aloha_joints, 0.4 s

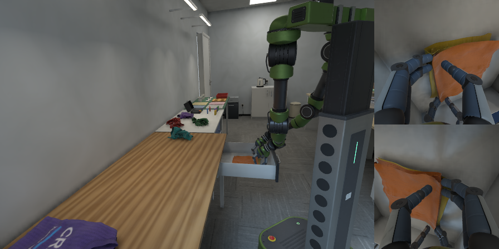R joints -3 11 47 72 -46 75, 528 -91 670, 15 23 -96, -49 -83 -27, 17, tips 0 -17 145, 12 17 146, -12 16 146. L joints -52 5 54 -62 -71 -62, 405 16 670, 26 13 -96, 78 56 29, 17, tips 0 18 145, 12 -16 146, -12 -16 146. Torso joints 699. Base. Camera -637 1099 1411, 86 -42 -27, -46 -89 -6
[-0.912, 0.087, 0.950, -1.084, -1.232, -1.089, 0.13, 0.000, 0.018, 0.145, 0.012, -0.016, 0.146, -0.012, -0.016, 0.146, -0.056, 0.193, 0.818, 1.252, -0.796, 1.314, 0.13, 0.000, -0.017, 0.145, 0.012, 0.017, 0.146, -0.012, 0.016, 0.146, 0.699, 0.000, 0.000, 0.000]

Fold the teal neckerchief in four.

[-0.924, 0.080, 0.976, -1.048, -1.241, -1.095, 0.21, 0.000, 0.022, 0.145, 0.012, -0.021, 0.146, -0.012, -0.021, 0.146, -0.049, 0.165, 0.876, 1.187, -0.806, 1.376, 0.21, 0.000, -0.022, 0.145, 0.012, 0.021, 0.147, -0.012, 0.021, 0.147, 0.699, 0.000, 0.000, 0.000]
